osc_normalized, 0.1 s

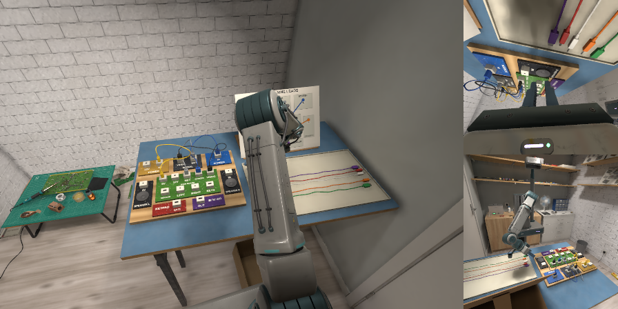R 582 -112 911, 5 67 -74, -97 -13 -18, 16. Base. Head -16 43. Camera 3 127 1550, 70 -20 -68, -28 -96 0

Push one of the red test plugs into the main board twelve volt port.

[-0.040, -0.090, -0.030, 0.073, 0.059, -0.069, 0.71, 0.000, 0.000, 0.000, 0.000, 0.000]
